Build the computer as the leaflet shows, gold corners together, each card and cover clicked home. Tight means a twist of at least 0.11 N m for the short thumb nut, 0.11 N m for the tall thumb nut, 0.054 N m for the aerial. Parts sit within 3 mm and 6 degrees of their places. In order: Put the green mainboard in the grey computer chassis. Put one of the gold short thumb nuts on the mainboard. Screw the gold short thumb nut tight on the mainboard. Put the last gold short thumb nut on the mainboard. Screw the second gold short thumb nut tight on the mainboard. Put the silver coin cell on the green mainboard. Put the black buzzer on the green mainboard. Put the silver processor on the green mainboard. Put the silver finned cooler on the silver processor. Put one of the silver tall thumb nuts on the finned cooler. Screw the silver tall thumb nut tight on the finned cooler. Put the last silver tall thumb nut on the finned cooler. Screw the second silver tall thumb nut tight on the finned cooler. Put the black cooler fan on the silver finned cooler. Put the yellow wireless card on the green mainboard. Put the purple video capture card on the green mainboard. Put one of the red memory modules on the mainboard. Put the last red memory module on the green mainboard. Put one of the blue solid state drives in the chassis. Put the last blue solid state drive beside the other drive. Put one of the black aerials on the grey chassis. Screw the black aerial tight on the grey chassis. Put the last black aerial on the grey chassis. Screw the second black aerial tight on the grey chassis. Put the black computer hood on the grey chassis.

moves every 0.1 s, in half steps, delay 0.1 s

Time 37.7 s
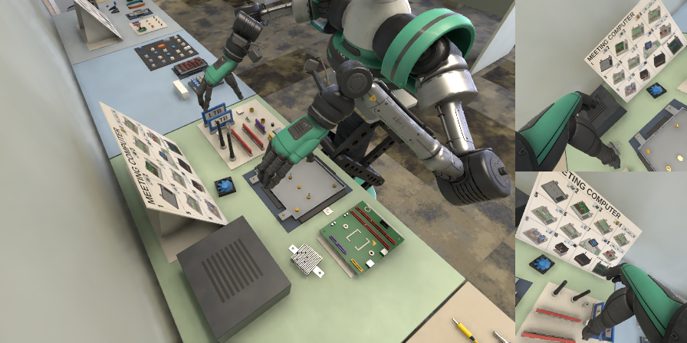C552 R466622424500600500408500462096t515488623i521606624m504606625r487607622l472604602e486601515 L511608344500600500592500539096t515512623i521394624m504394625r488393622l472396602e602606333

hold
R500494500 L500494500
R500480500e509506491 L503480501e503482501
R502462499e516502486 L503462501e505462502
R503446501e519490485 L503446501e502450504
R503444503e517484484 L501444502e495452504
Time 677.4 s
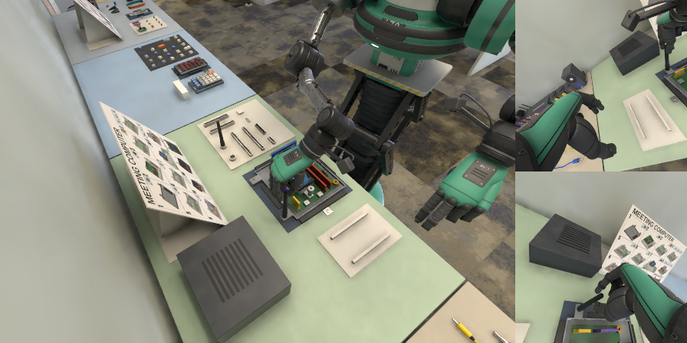C552 R511640347497600491403495476005t509532625i523559626m507545570r490541562l479541556e530605443 L586618322500600500573500569068t516495625i523412626m506411626r490460566l479461559e680598365

Rt504509499i498491498
Rt509511499i494488497
Rt510506500i495492498
Rt509505499i496494498
hold
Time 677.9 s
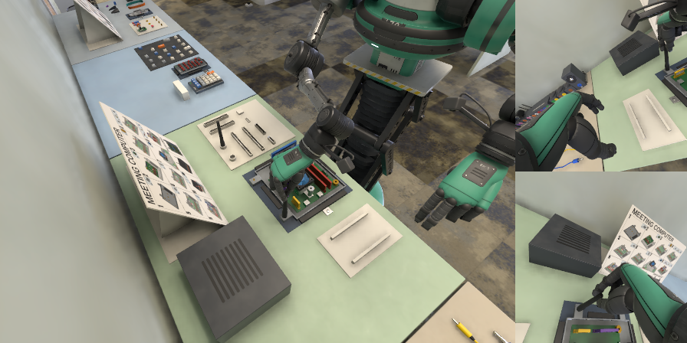C552 R511639348497600491403495476000t507539625i524552626m507545570r490541562l479541556e530605443 L586618323500600500573500569068t516495625i523412626m506411626r490460566l479461559e680598365

Rt510507498i497493497
R501500502t511508498i497494497
Rt511509497i497494497
Rt512510497i497494497
Ri498493497
Rt513511497
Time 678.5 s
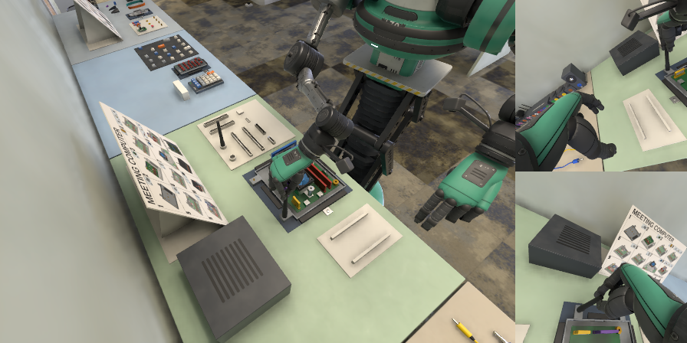C552 R510640347497600491403495476000t506536624i519551625m507545570r490541562l479541556e530605443 L585618322500600500573500569068t515495625i523412626m506411626r490460566l479461559e680598365

Rt511511497
Rt511506499i500499499
Rt511498500i499507500
Rt511495501i498510501
hold
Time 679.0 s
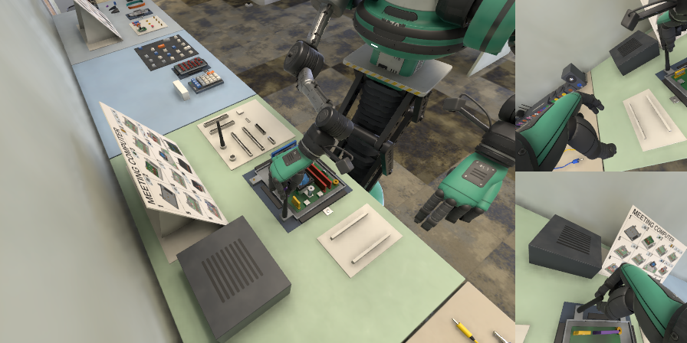C552 R510640347497600491403495476000t508535624i517553626m507545570r490541562l479541556e529605443 L585618322500600500573500569068t515495625i523412626m506411626r490460566l479461559e680598365

Rt503497500i500504500
Rt499499500
Ri501501500
Rt500501500i499500500
Rt500501500i499502500m500499503r500500502l500499501
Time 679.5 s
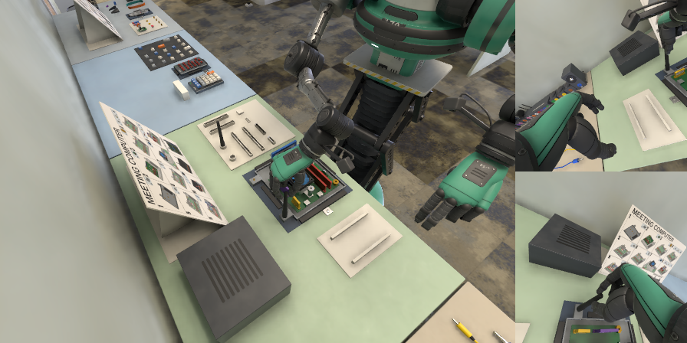C552 R510640348497600491403495476007t515530625i516560626m507545570r490541562l479541556e530605443 L586618323500600500573500569068t516495625i523412626m506411626r490460566l479461559e680598365

Rt500501500m500499504r500499503l500498503
Rt500501500m500499504
Rt500499500i500503500r499500502l500499502
hold
R500502500r500500501e494494501
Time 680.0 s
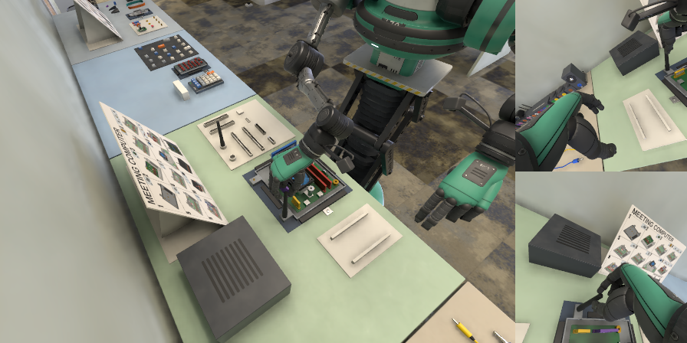C552 R510640348497600491403495476007t515531625i515562626m507544574r490540565l478539559e530605443 L586618323500600500573500569068t516495625i523412626m506411626r490460566l479461559e680598365

Re491494500
hold
hold
hold
hold
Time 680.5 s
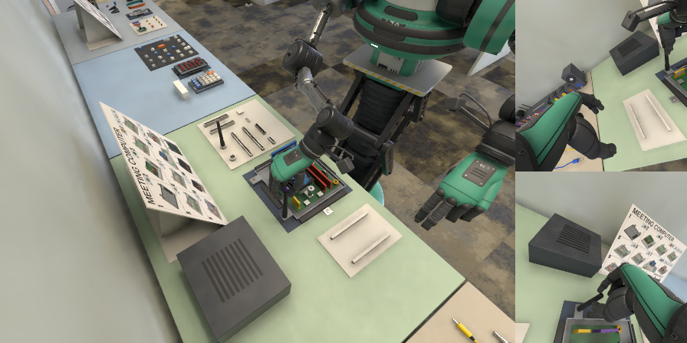C552 R510640348497600491403495476009t515530625i515564626m507544574r490540566l478539559e528604443 L586618323500600500573500569068t516495625i523412626m506411626r490460566l479461559e680598365

R500500500e494494501
R500502500e491492500
Re491494500
hold
R500500500
R500500500e494492501
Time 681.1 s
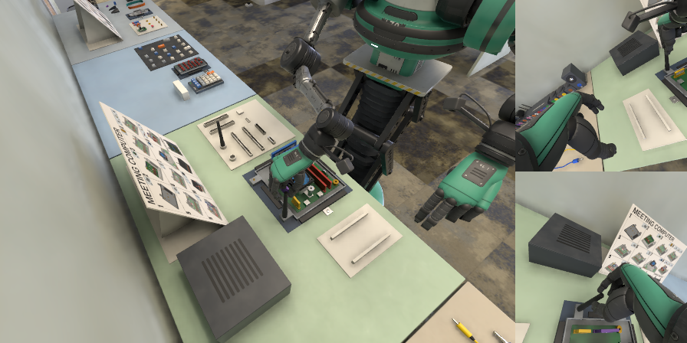C552 R510640348497600491403495476009t515530625i515564626m507544574r490540566l478539559e527603443 L586618323500600500573500569068t516495625i523412626m506411626r490460566l479461559e680598365

Re489490501
hold
R501504502
Re494494501
hold
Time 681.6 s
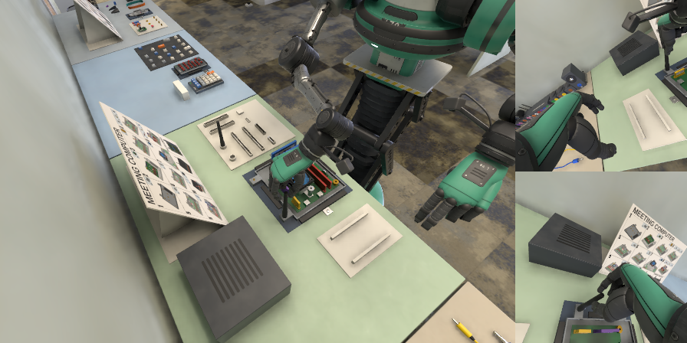C552 R510641348497600491403495476009t515530625i515564626m507544574r490540566l478539559e526602443 L586618323500600500573500569068t515495625i523412626m506411626r490460566l479461559e680598365

hold
hold
R500498500
R500496500e493494499
R500494500e491490500
Re491492500
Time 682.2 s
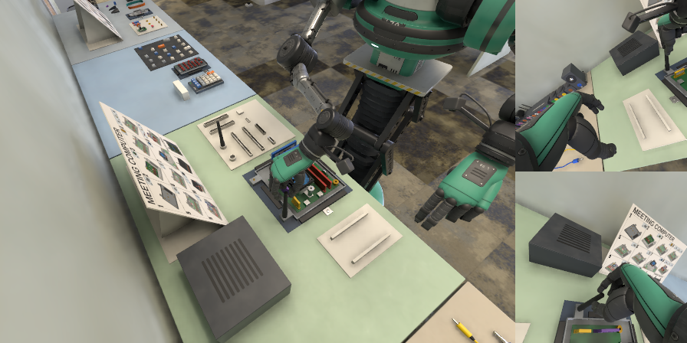C552 R510640348497600491403494476009t515530625i515564626m507544574r490540566l478539559e524600443 L586618323500600500573500569068t515495625i523412626m506411626r490460566l479461559e680598365

R500496500
R501496502
hold
hold
hold
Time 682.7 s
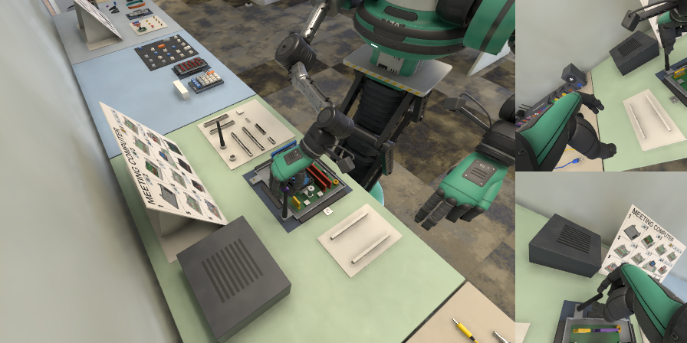C552 R511639348497600491403495476009t515530625i515564626m507544574r490540566l478539559e523599443 L586618323500600500573500569068t515495625i523412626m506411626r490460566l479461559e680598365

Rt500506500i500494500
hold
Rt500506500i501493500
Rt500501500i501493500
Ri501493499
Rt500505499i501495498
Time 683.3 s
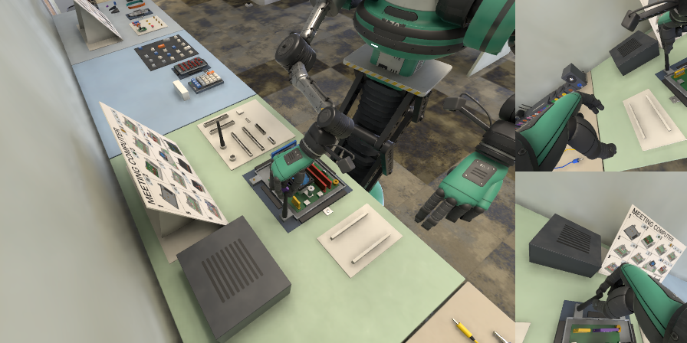C552 R511639348497600491403495476001t515534625i516557627m507544574r490540566l478539559e523599443 L586618323500600500573500569068t516495625i523412626m506411626r490460566l479461559e680598365

Rt501511497i502491496m500500498r500500498l501501499
R500500500t501516495i502487494m500500497r500500497l501501497
Rm500500497
Ri502486495m500500497r500500497l501500498
Rm500500497r500500497l500500498
Rm500500497l500500498
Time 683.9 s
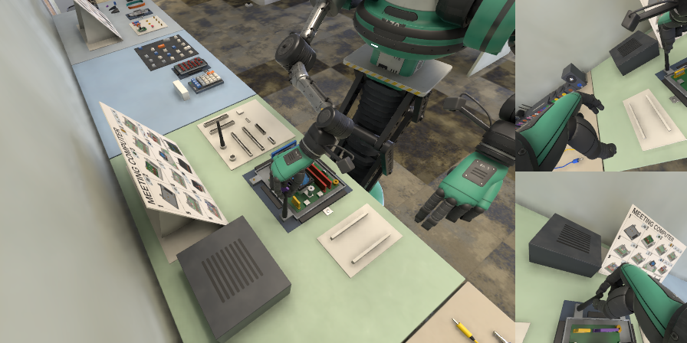C552 R511640348497600491403495476000t515536625i516556626m507544571r490540563l479540556e523599443 L586618323500600500573500569068t515495625i523412626m506411626r490460566l479461559e680598365

Rm500500497r500500497l500500498
Rm500500497l500501498
Rm500500497r500501497l500501498
hold
Rm500500497r500501498l500501498
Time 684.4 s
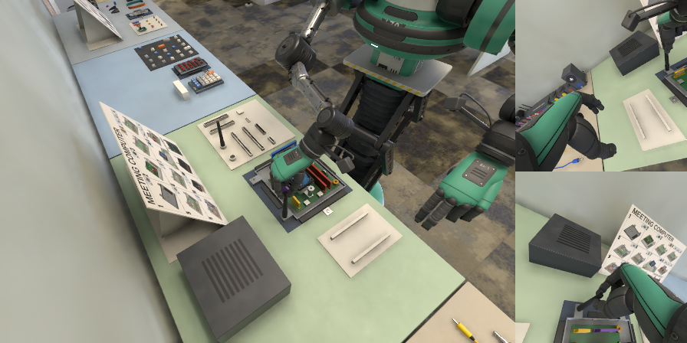C552 R511640348497600491403495476000t515535625i516556626m507544566r490541558l479541553e523599443 L586618323500600500573500569068t515495625i523412626m506411626r490460566l479461559e680598365

hold
hold
Rm500501499r499501499
hold
hold
Rt501507498i501493498
Rt499500500i500499500m500499500r501500500
Rt500499500i500501500
Rt500499500i500501500
Rt500498500i500502500
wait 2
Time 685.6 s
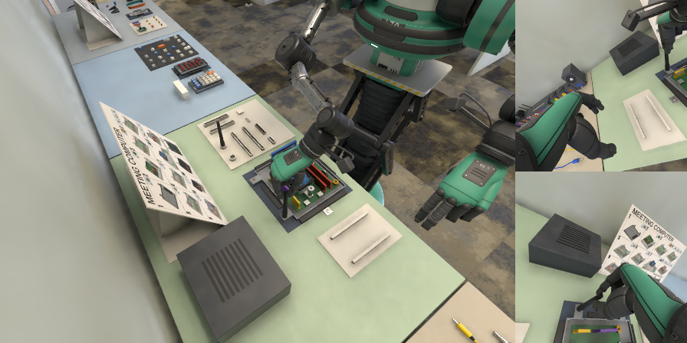C552 R510640348497600491403495476004t514532625i516558626m507545563r491542556l478542551e523599443 L586618323500600500573500569068t515495625i523412626m506411626r490460566l479461559e680598365

Rt501501500i500501500m500500502r499499502l500499501
Rt501502499i500501499m500497504r499499504l500499504
Rm500499507l500499503
Rm500500504l501498503
Rt500502500m500500503r500500502l501498503
Rm499500502r500500502
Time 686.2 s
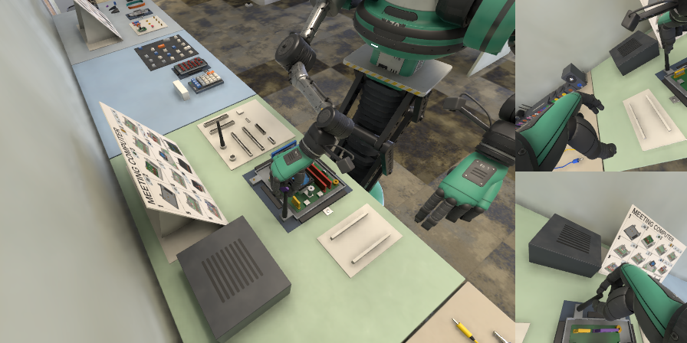C552 R510640348497600491403495476003t515533624i516559625m507543569r490541561l479539556e523599443 L586618323500600500573500569068t516495625i523412626m506411626r490460566l479461559e680598365

Rr500500502
R500500500500488500500m500501502r500500502l500501501
R500500500501468502500
R499500503502454505500
R499500503502448505500
R498500501502448504500
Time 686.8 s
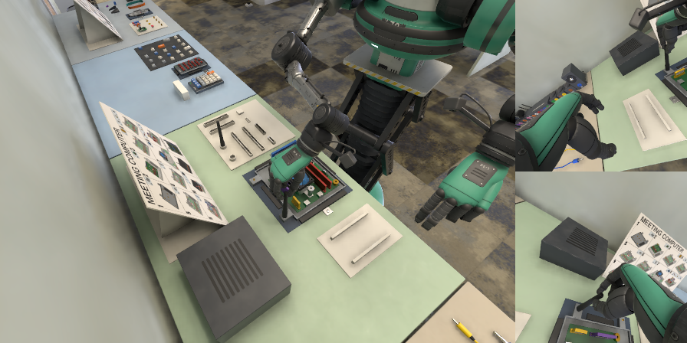C552 R511640348497600491410493458002t515534625i516559625m507544572r490541564l478539558e519600447 L586618323500600500573500569068t516495625i523412626m506411626r490460566l479461559e680598365

R500500500502448504500t500502499
R500500500502448504500
R500500500500448504500
R498498501500448504500t500501500
R498498501501460502500t500503499i500497499m499500502r500500502l500500502
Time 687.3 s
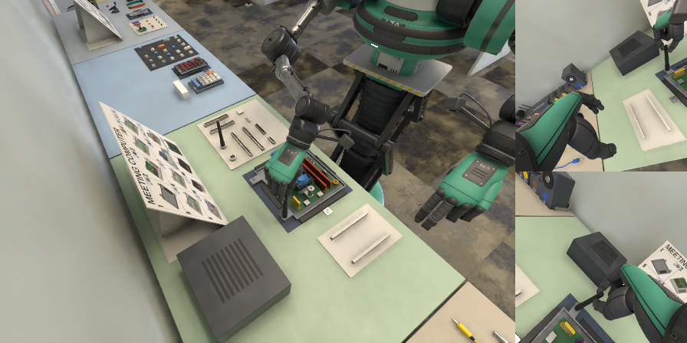C552 R511640348496600491439491421001t515535624i516559625m507544572r490541564l478539558e512600456 L586618323500600500573500569068t516495625i523412626m506411626r490460566l479461559e680598365

R498498501500480500500t501508498i501493498m499500500r500499500l501500500
R499498498500494500500t501512496i502488496m500500497r500500497l501500498
R502500499t501509497i502491497r500500497
Rt500509497i501492497m500500497r500500497l501500498
Ri501493498m500500497r500500497l500500498
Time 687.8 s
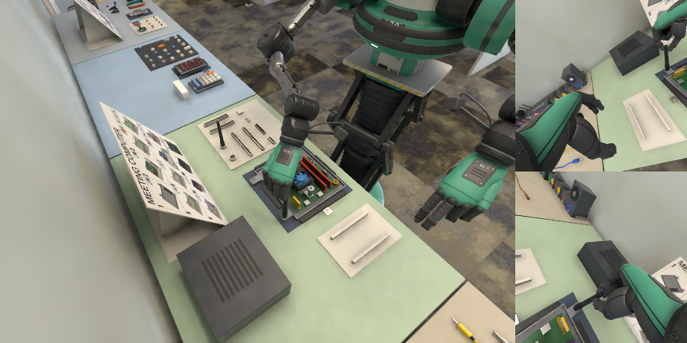C552 R510640348497600491455491411000t515537624i517557625m506544570r490540562l479539556e509599458 L586618323500600500573500569068t516495625i523412626m506411626r490460566l479461559e680598365

Rm500500497l500500498
Rm500500497r500501497l500500498
Rt501507498m500500497r500501497l500501498
Rt501506498i500494498m500500497l500501498
Rt501505499i500496499m500501498r500501499
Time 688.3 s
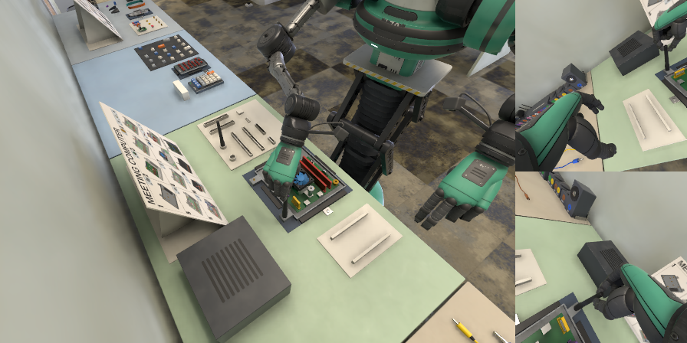C552 R510640348497600491455491411000t515537624i516558625m506544566r490541558l479540553e509599458 L585618323500600500573500569068t515495625i523412626m506411626r490460566l479461559e680598365

Rt501508497i501492497r499502499l500501499
Rt501511496i502490496
Rt501512496i502489496m500500499l500501499
hold
Rr500500499
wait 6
R502498499500506500500
R500498500499520498500
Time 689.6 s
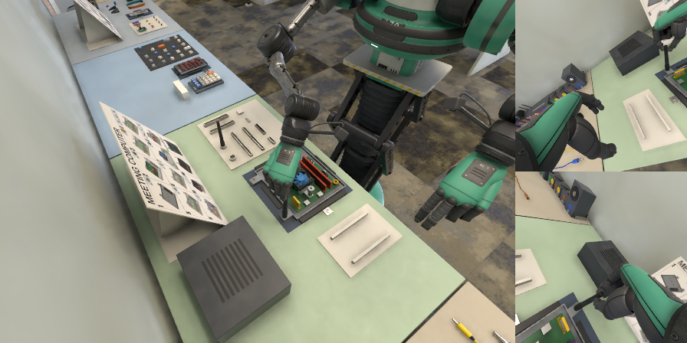C552 R510640348497600491455491411000t515537623i516557625m506545563r490543556l478542551e509599458 L585618323500600500573500569068t515495625i523412626m506411626r490460566l479461559e680598365

R500498500498528496500
R500498500498532496500
R500498500499532498500
R500498500499532498500
R500498500499532498500
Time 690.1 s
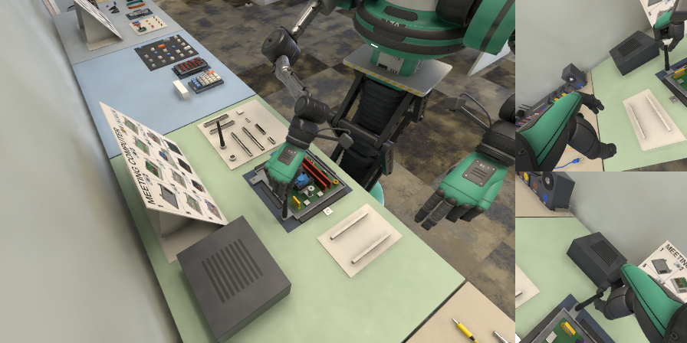C552 R510640348497600491433491426000t513537623i516557625m506545563r490543556l478542551e513601456 L586618323500600500573500569068t515495625i523412626m506411626r490460566l479461559e680598365

R500498500499532498500
R500498500499532498500t504512497
R500498500499532498500
R500498500499532498500
R498498501499532498500t506512496
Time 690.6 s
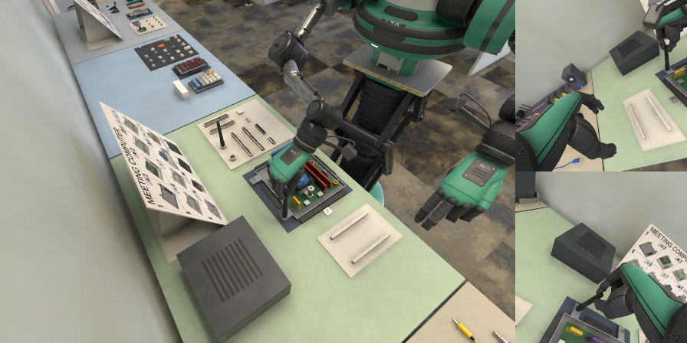C552 R511640348497600491415492448000t512537624i517557625m506545563r490543556l478542551e518602450 L586618323500600500573500569068t515495625i523412626m506411626r490460566l479461559e680598365

R500500500500488500500
R502500499501474502500
hold
hold
hold
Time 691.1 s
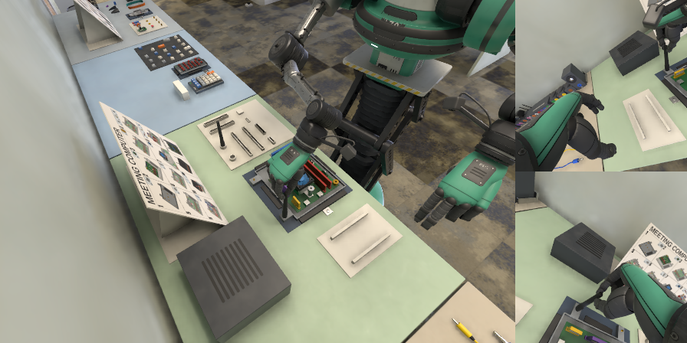C552 R510640348497600491416492446000t513537624i516556625m506545563r490543556l478542551e518602450 L585618323500600500573500569068t516495625i523412626m506411626r490460566l479461559e680598365

Rt503506498i500495498
Rt501500500i500499500
Rt500499500i500501500
R500500500i501500500
Rt501501500i500499500
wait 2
R500500500500492500500
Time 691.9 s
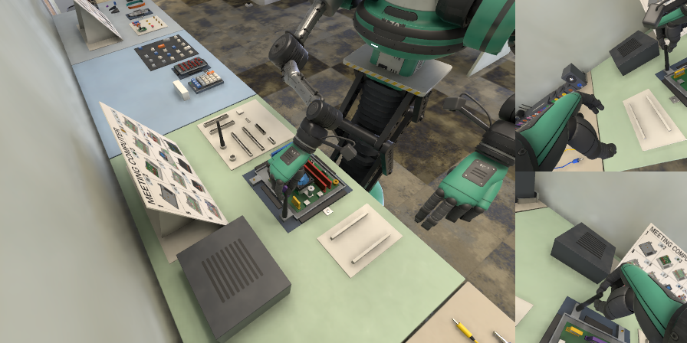C552 R511640348497600491416492446001t512536624i516558625m506545563r490543556l478542551e518602450 L586618323500600500573500569068t515495625i523412626m506411626r490460566l479461559e680598365

R500500500501476502500t502502500
R500500500502464504500i501498499
R500500500502470504500
R500500500501484502500t501502499
Rt501503499i500498499
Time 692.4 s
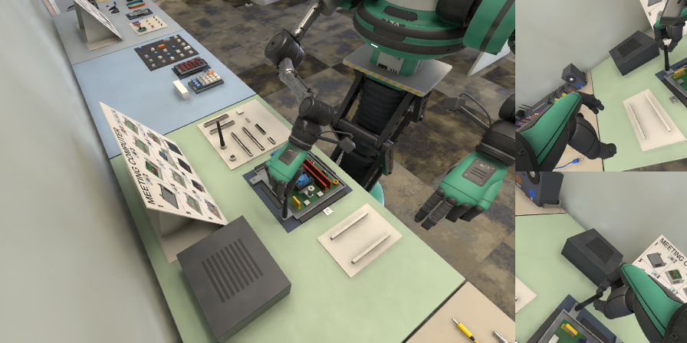C552 R510640348496600491429491430001t513536624i517558625m506545563r490543556l478542551e515602454 L585618323500600500573500569068t516495625i523412626m506411626r490460566l479461559e680598365

Ri500497499
hold
Ri500497499
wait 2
Rt502504499i500498500m500499511r500498510l501497508
Rt502508498i500495499m500499509r500498508l501498507
Rt503512497i502491497m500500503r500500503l501499502
Rt503512496m500500497r500500497
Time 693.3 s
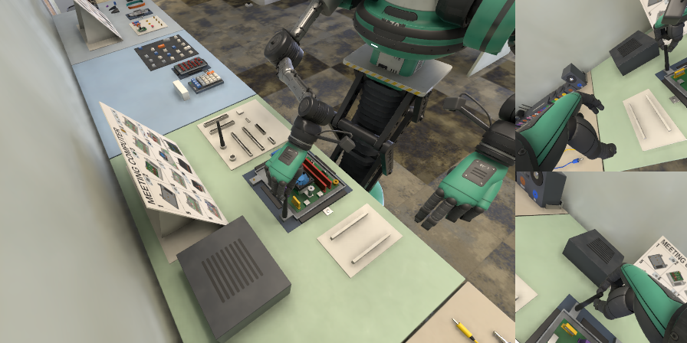C552 R511640348497600491430491429000t514536624i516558625m507543571r490541563l479539557e515602454 L586618323500600500573500569068t516495625i523412626m506411626r490460566l479461559e680598365

Rt503512496i502490496r500500497
Rt502513496i501489496m500500497r500501497l501501498
Rm500500497r500501497l500501498
Rm500500497l500501498
R500500500m500500497r500501497l500501498
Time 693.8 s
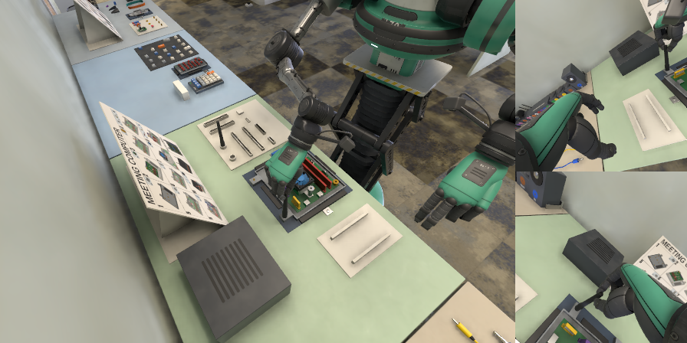C552 R511640348497600491430491429000t513538624i516557625m507544566r490542559l479540553e515602454 L586618323500600500573500569068t515495625i523412626m506411626r490460566l479461559e680598365

hold
hold
Rt503512496m500501499
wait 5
R500500500499504498500
R500500500499512498500
